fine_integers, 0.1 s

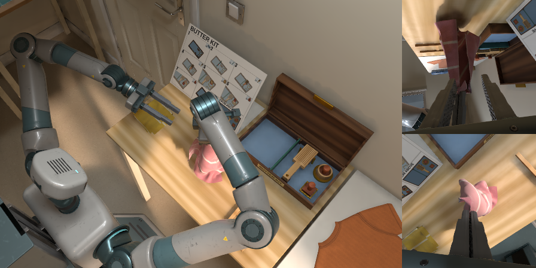R 526 -144 250, 18 10 -98, -74 -64 -20, 2. L 511 31 222, 29 -88 -38, 95 31 0, 46. Base. Camera 98 -557 1259, 36 38 -85, 71 -71 -2
52641,-14361,25038,-26974,12345,-1757,190,51145,3138,22205,12022,16597,-8142,4605,0,0,0

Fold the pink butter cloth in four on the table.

54341,-14095,29939,-23371,16643,-3116,0,51159,3158,22189,12012,16590,-8156,4658,8,-16,-2
